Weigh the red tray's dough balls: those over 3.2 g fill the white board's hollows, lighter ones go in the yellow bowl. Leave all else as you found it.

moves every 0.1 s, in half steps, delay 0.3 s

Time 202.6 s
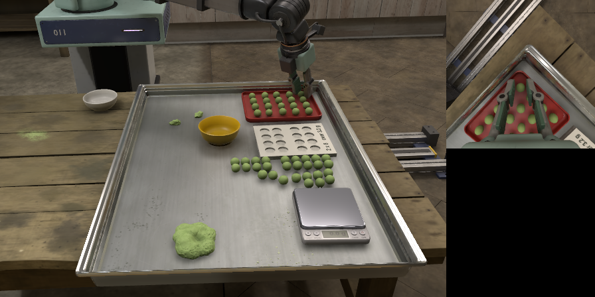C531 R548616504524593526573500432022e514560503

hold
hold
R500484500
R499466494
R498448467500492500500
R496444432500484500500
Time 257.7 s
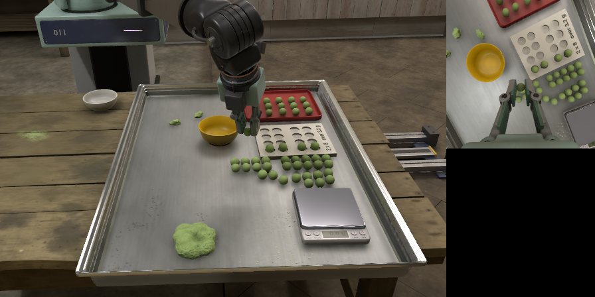C531 R508603438514593533592500461016e486550441

R470514541500536500500
R484512522500526500500
hold
hold
hold
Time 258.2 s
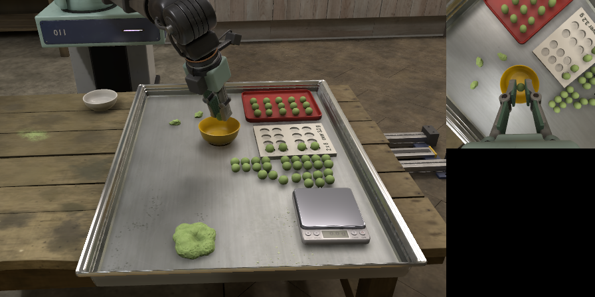C531 R496605455522593528578500438016e470551461

hold
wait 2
R498510500
R498518500500502500500
R498530500
R498536500
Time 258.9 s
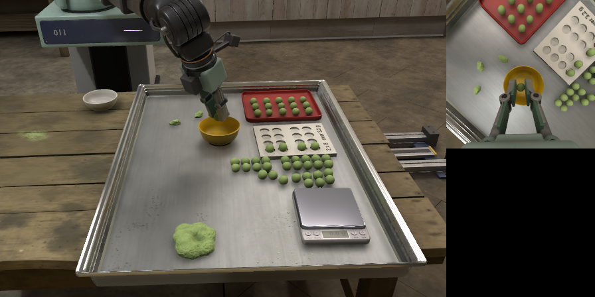C531 R495606457524593527575500433016e469552463

R500536500
R500532500
R500524500
R500516500
hold
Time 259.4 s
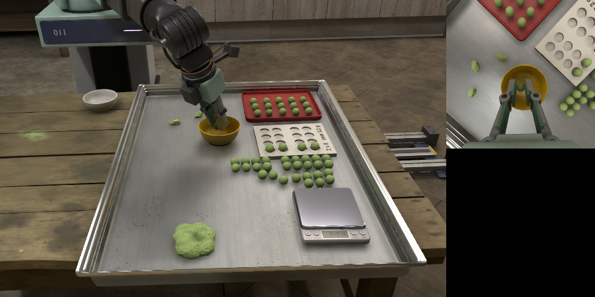C531 R494612456524593527574500433016e468556463

R500504500500500500506
R500502500
hold
hold
hold
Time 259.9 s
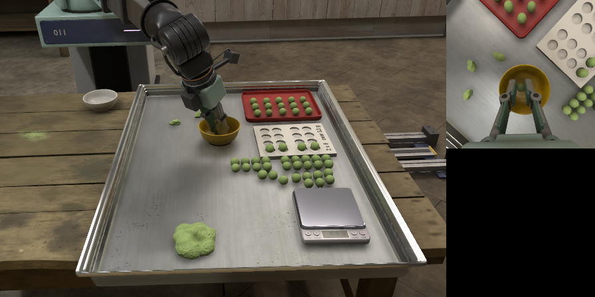C531 R494614456524593527574500433022e468559463

hold
hold
R500486500
R502470502498500500500
R516450513
R534440526
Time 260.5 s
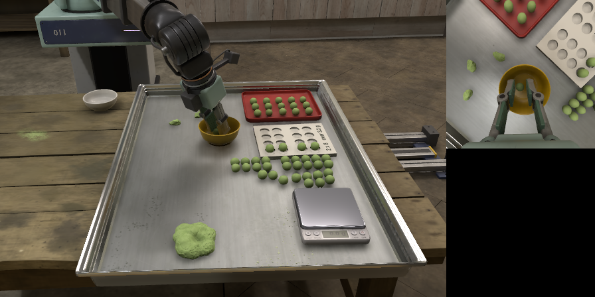C531 R494614456524593527574500433022e468559463

R563452548
R586470566
R602486579
R607496584
R609498584
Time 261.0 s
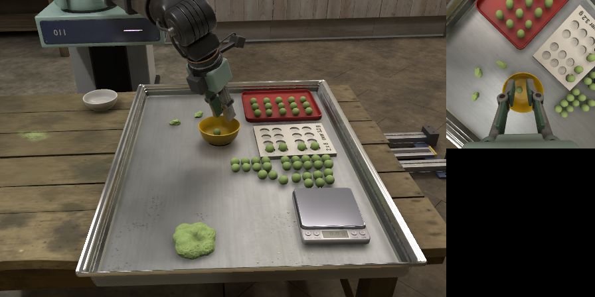C531 R501605461524594526574500433022e475551469

R611500585
R611500585500502500500
R611500585
R609504584
R603508581
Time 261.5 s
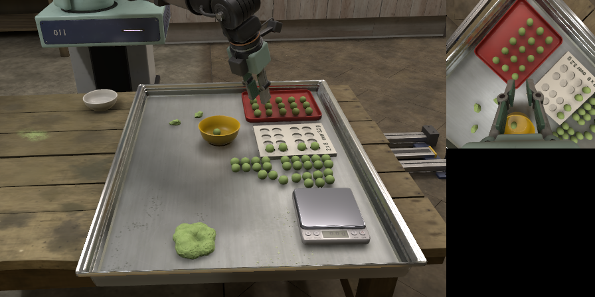C531 R520604476524594526574500433022e490550480

R589520569
R571528555
R548532537502502498500
R529530521
R512520510
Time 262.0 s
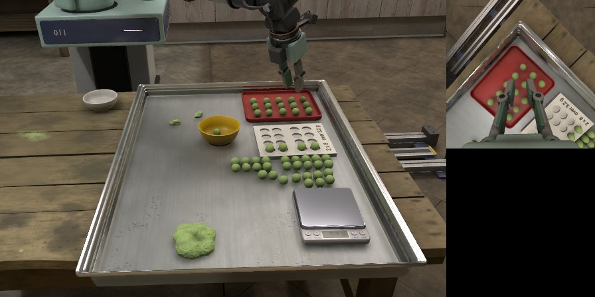C531 R543606494524594526573500432022e511553495

hold
hold
R500502500
hold
hold
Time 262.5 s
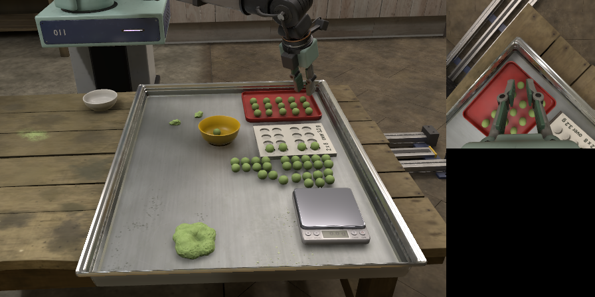C531 R548611497524593526573500431022e514556497

hold
R498508500
R498518500
R498524500
R498524500
R500518498
R500512498
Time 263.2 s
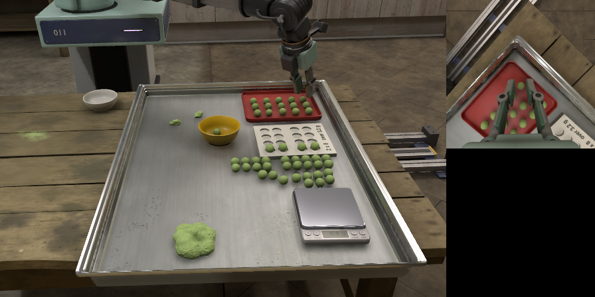C531 R548613497524593526573500432022e514558497

R500508500
hold
hold
R500502500500500500492
hold
